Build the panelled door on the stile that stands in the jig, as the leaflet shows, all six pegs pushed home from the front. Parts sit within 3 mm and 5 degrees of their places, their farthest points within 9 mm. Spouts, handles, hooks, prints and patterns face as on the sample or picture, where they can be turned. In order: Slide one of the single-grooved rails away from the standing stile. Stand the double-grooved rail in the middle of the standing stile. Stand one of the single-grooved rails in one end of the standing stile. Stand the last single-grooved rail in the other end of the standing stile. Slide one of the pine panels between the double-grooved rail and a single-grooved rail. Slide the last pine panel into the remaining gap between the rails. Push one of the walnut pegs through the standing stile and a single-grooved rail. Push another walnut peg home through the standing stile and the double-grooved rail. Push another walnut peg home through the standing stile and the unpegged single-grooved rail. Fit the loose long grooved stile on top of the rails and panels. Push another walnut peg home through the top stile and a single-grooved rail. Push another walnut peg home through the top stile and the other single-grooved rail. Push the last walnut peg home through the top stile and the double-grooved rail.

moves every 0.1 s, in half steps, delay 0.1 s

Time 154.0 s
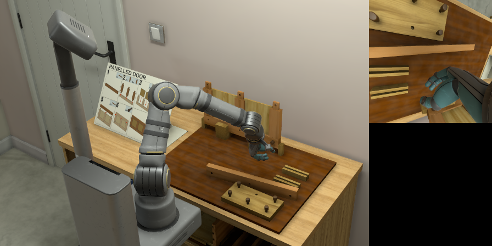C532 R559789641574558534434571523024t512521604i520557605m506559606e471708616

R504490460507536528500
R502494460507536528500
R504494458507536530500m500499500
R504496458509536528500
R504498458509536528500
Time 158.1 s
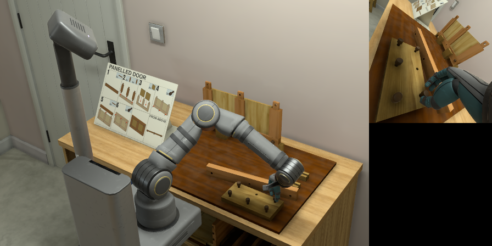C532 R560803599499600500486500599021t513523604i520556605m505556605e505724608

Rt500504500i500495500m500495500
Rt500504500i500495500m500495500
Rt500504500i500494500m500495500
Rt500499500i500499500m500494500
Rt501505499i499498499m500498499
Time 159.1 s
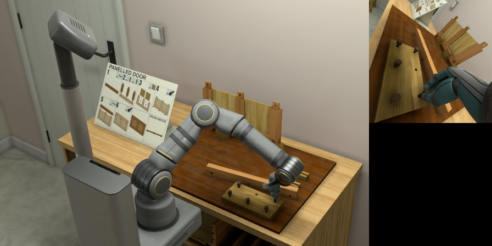C532 R560800599500600500486500599007t513529604i520549606m505549605e503722608

R476452553498484466500
R473470561498482460500
R471484565496480458500
R471490565496480458500
R471492565494480458500
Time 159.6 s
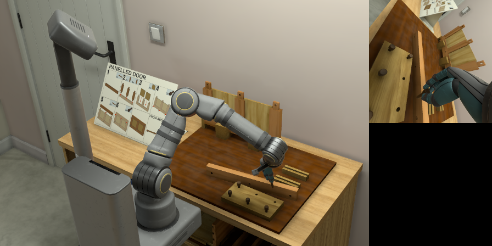C532 R556790609524597500476506597007t513529604i520548606m505548605e487711611

R471492565494478458500
R471492565494478458500e423470484
R471492565494476460500
R473494565494476460500
R473496567494474462500
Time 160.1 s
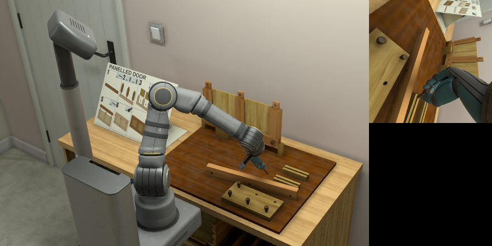C532 R550788623553585502465520591007t513529604i520548606m505548605e470703608

R473500567494474462500
R473502567494472462500
R473506565494472462500
R473508565494470464500
R473510567496468464500e482502505
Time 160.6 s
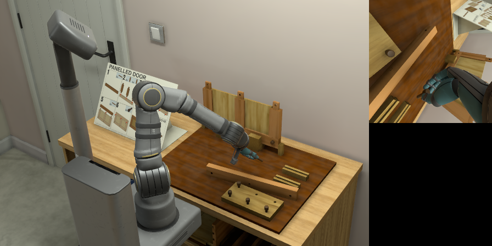C532 R545787638574566511456536582007t513529604i520548606m505548605e460700603

R473510567496468466500e481508521
R475514567498466466500
R475516567498466466500
R477520567498464466500
R475522567499464468500
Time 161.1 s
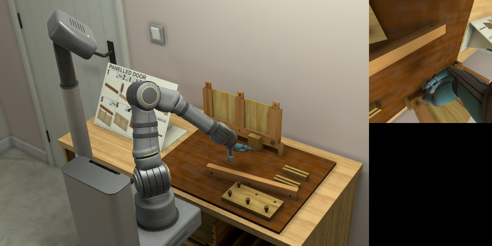C532 R540789653584546529449550569007t513529604i520548606m505548605e456702608

R475524567499464468500
R477526567501464470500
R477528565501462470500
R477528565503462470500
R477528565503462470500e485562557
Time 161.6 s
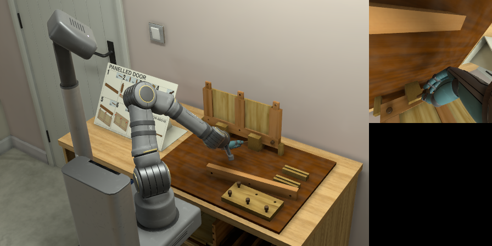C532 R534794668582526551446563555007t513529604i520548606m505548605e452711621

R479528565505462470500
R483526565505462472500
R491524564507464472500
R501518558507470476500
R512512547505476482500
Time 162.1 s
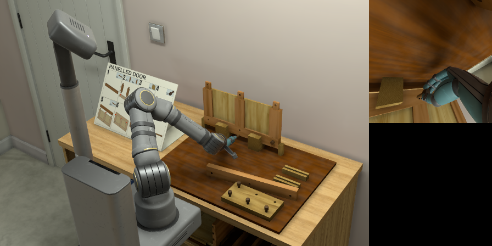C532 R529799683568507573447574542007t513529604i520548606m505548605e450724632

R513506529502486490500
hold
hold
R500498500
hold
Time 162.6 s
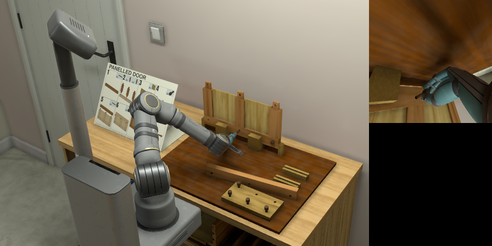C532 R530800690560500580449577538007t513529604i520548606m505548605e453729636

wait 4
R506496500496494504500t501516494i498491496m500492496
R508494500492488506500t501517494
R512494503490488508500
R512496503490490508500m499492496
R510498506
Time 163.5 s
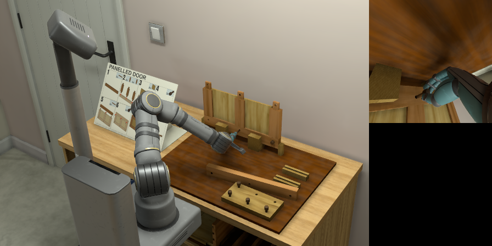C532 R531800690556505583445577533007t512529604i521547605m506548605e455729636

R510498508496496500500t502518493
R508500508491498488500
R506500506481500475500
R504498506475500467500t502518493i498491497m499491496
R506498506474502465500
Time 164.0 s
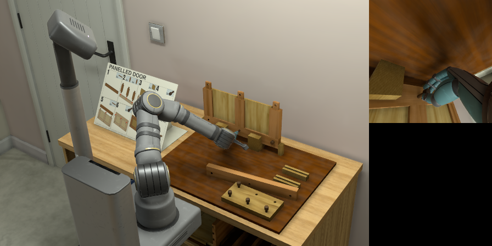C532 R532800691554509584447581525006t512529604i521547605m506548605e455729636

R506498506472500463500e450514500
R506498506472500463500
R504498506472500463500
R504498506472500463500
R504498506472502461500
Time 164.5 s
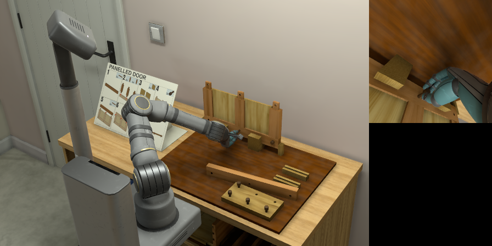C532 R533800692556511582471595507006t513530604i521547605m505548605e445732635

R504498506474500463500
R504498504483500473500
hold
hold
hold
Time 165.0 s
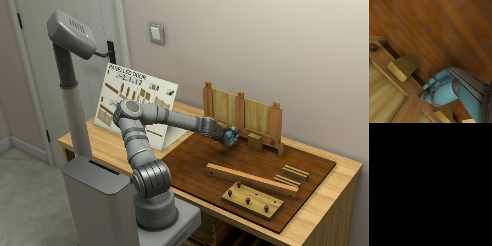C532 R533800692559511580493599492006t513530604i521547605m505548605e438735635

Ri497490496
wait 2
R502500502t500509497i498495498m500495498
Rt501500500i501500500m500499500
R500500500t500499500i500501500m500501500
R500500498t500499500i500501500m500502500
R496502494504502496500t500499500i500502500m500503500
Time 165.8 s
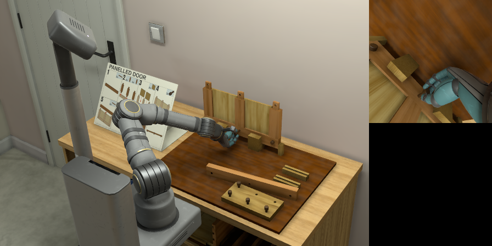C532 R532800692559511580493599492009t513527604i521549606m505549605e438735635

R493502488510502490500t500501500i500499500m500500499
R489508485519502485500t500497500i500503500m500503500
R489510483525500481500t500498499i500502500m500502500
R492512490525500483500
R496512496519500485500t500500499i500502500
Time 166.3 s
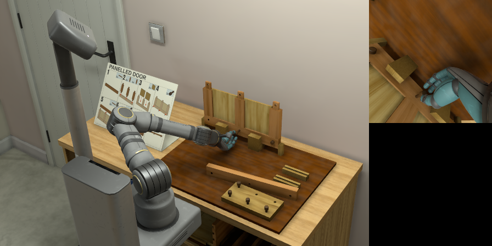C532 R530801690560497580502600503015t513525604i521552606m505552605e432742635

R502518500512500491500t500501501i499502500
R504524502504500496500t500500501m500501500
R506522504496500504500
R508518506485500511500t500499500i500501500m500503500
R510514510481500515500m501507501
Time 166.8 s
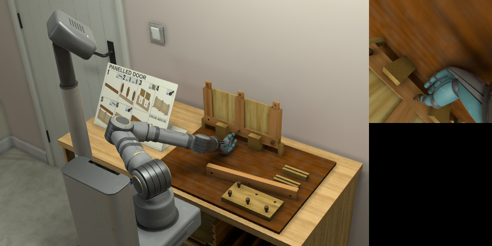C532 R530803690560490580506599508013t513525605i520554606m505548604e429752636

R511512513479500517500t500499500i500501500m501511502
R511510515477500515500m501514503
R511510515477500515500t499499500i500501500m501516503
R511508515477498515500t499498500i500502500m501519503
R511510515479498515500m501519502
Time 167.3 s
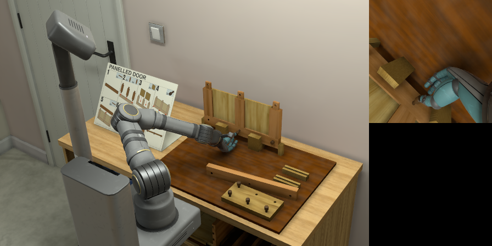C532 R532804691560509579494600493016t513523604i520555606m505548604e436740636

R511510515479498515500t499496500i500503500m501522502
R511510513479500513500m501523501
R510510510486500509500t499494501m501523501
Rt499494501m501522501
Rt499494501m501521500
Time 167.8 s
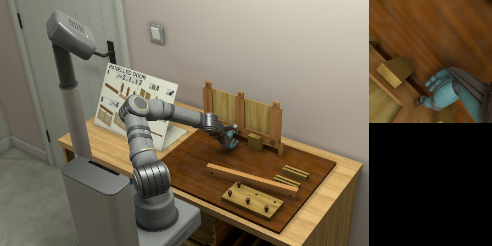C532 R533804693559525577484597480022t513523604i520558606m505556605e444732635

Rt499493501m501521500
hold
Rt499492502
Rt499492502
Rt499492502
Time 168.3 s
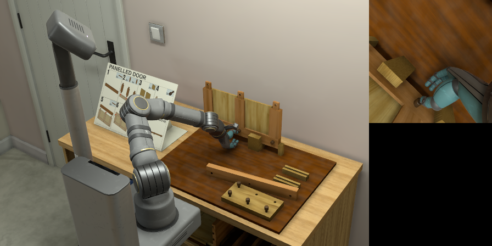C532 R533804693559526577484597480023t512522604i520558606m505558605e445731635

Rt500491501m500520500
hold
Rt500490501
hold
R502508502m501520500
R500500500t500489502
R496494496t500489501
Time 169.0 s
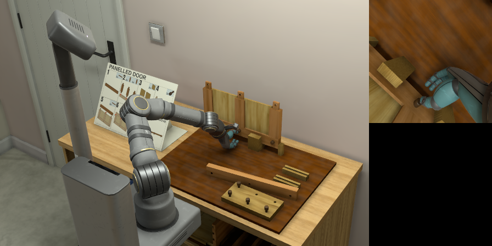C532 R533804693558526577483596479025t512522604i520558606m505560606e445731635

R491488488e482492491
R479470469498498500500m500512499
R468450449496498502500t500503500m500503499
R469428427488498507500t501507500m500490500
R476420413477500517500t500508499e472442447
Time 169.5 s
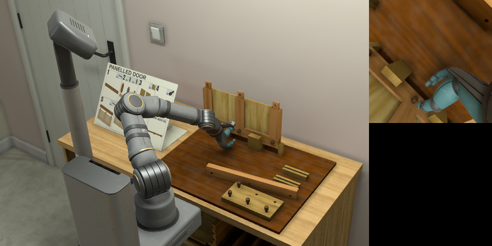C532 R529798688558528577483596478040t512514605i520558606m506574605e441727632

R486418405469500525500t500505499m500488500e482456455
R492420402465502528500t500505499i499498499m499500499
R496422402463502528500t501512497i499494498m499498498
R498426404461502528500t500501500i500499500m500495500
R500436406461502528500t500501500i500499500m500496500
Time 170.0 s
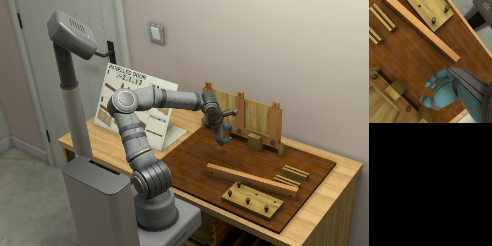C532 R525782668550554568467584457021t513526603i520555604m505563604e437717622

R502446408461500528500t500495501i500503501m500500501
R506462410461500528500m500498500
R508476414461500528500
R512494418461502528500t500502500i500499500m500499500
R512508422461502528500t500507499i500496499m500498499
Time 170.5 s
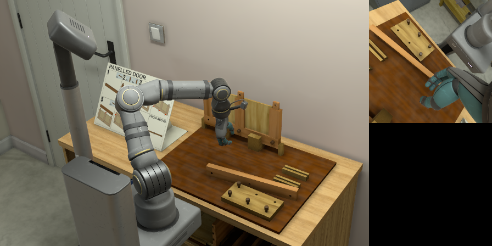C532 R525774648536579549452561436024t513522604i520557605m505558605e443714622

R515524425461500528500t500501500i500499500m500499500
R517540427461500528500t500498500m500498500
R519554431463500528500m500499501
R519562433463500528500
R519568437463500528500
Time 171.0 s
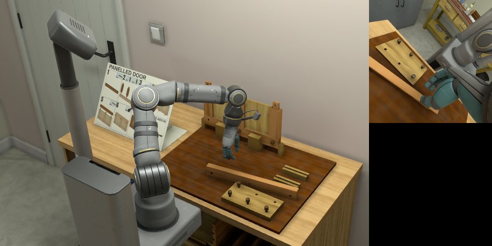C532 R528782632518596524443530424021t513523604i520556605m505557605e455717627

R519572441465500526500
R514570457471500523500
R509562472479500517500
R505542486488500509500
hold
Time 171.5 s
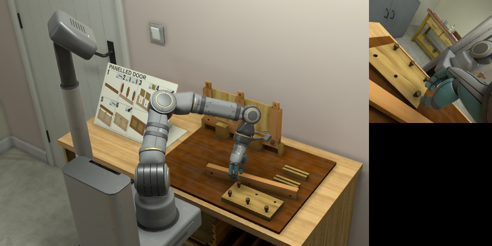C532 R530796621500600502440502420022t513522604i520556605m505557605e468728634

hold
hold
hold
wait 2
R500510500
R500522500
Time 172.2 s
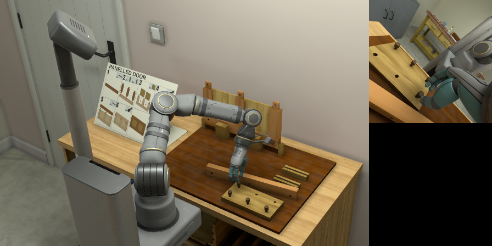C532 R530798621500600500440500420022t513522604i520556605m505557605e469730635

R502528500
R502526500
R502518498
R500510498t500502501i500497500m500497500
R500504498t500504501i500495500m500495500
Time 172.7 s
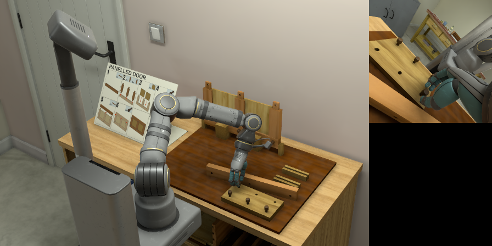C532 R530803621500600500440500420022t513522604i520556605m505557605e470732636

R500502500t500504500i500495500m500494500
R502502500t500506500i500495500m500494500e498508506
Rt500506500i500495500m500494500
Ri500494500m500494500
Rt500502499i500498499m500499499
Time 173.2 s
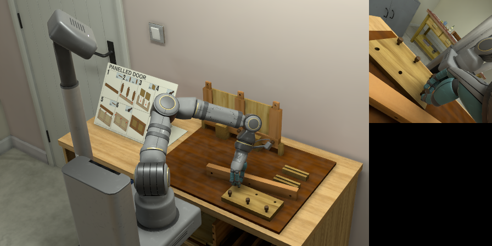C532 R530803621500600500440500420009t513527605i520549606m505549606e470733637

Rt500507497i499497498m500498498
R500496500t501513495i499495497m500496497
R500474500t502516495i499493498m499494497
R500446502t502514495
R498430508510502498500
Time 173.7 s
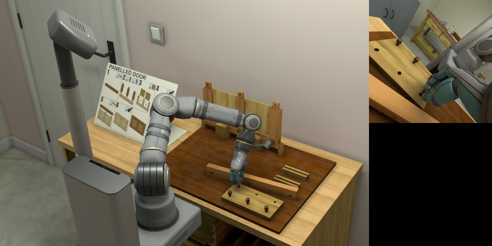C532 R530801621500600500440500420007t513530604i521549606m505548605e469733637

R493430518522506499500t501512496i498492497
R489450526536510498500
R485472531544512500500
R484492535546512498500
R484500537546512498500
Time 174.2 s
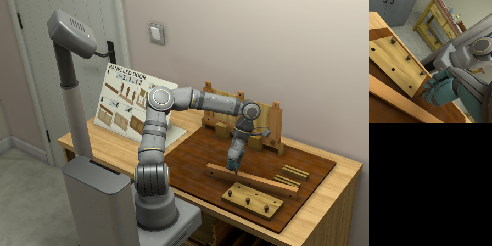C532 R528790626502598521436517425006t512530604i520549606m505548605e466722631

R484504537546512498500
R482504539546512498500
R482504539546514498500
R482504541546514498500e489472469
R482506541546516500500e491474472
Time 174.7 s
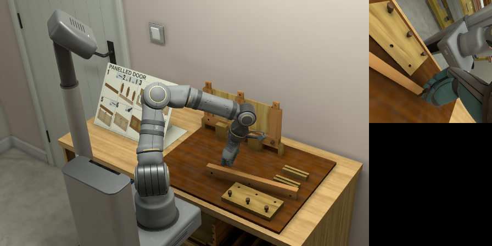C532 R524790636507585552430541442006t512530604i520549606m505548605e464714624

R482506543546516500500e493476472
R480508545546516498500
R480508547546516498500t503512496i498491497
R478508549546516498500
R478508553546518498500
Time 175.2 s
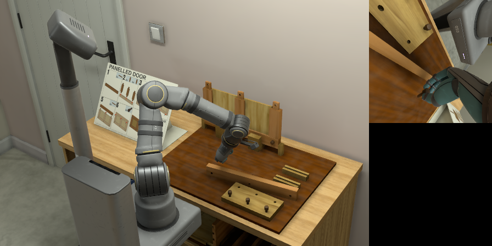C532 R520791646515562577425558468006t513530604i520549606m505548605e462708618

R475508557544518498500
R473510563544520498500
R471512569544520498500
R469514575544522498500e496504506
R464516586540524496500e487512519
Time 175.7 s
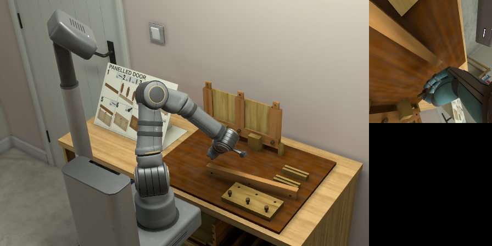C532 R515792660528534590424564500006t513530604i520549606m505547605e462705613

R460518598538526494500e477518529
R455520612533528489500e464524534
R452522622527528487500e452532538
R448524628517526483500
R448524630509524480500
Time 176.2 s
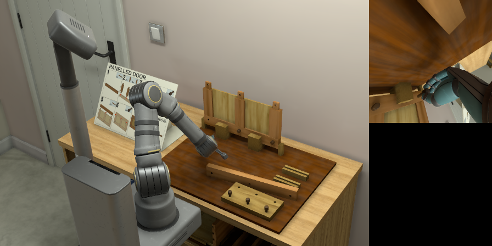C532 R507796683547509588431566530006t513530604i520549606m505547605e457709619

R452522630501520478500
R460520628495518478500i498490496m501495498
R479516609493512482500
R498510584495508486500
R508504550
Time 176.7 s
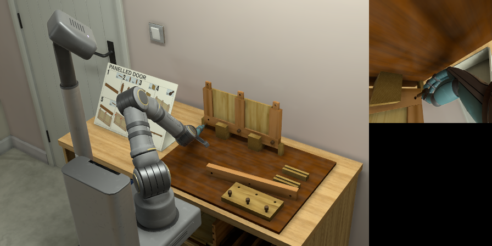C532 R499800708559501581446575538006t513529604i521549606m506548605e445718626

hold
hold
R502498500500500500500
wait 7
R504500498
hold
